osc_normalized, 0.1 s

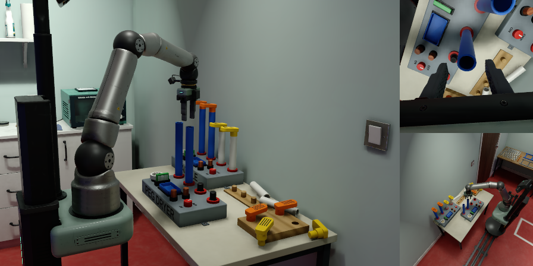R 498 293 353, 0 0 -100, 84 54 0, 54. Base. Camera -239 -1198 662, 46 86 -22, 89 -47 2

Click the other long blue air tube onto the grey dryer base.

[0.005, -0.010, -0.056, 0.000, 0.000, 0.000, 0.02, 0.000, 0.000, 0.000]
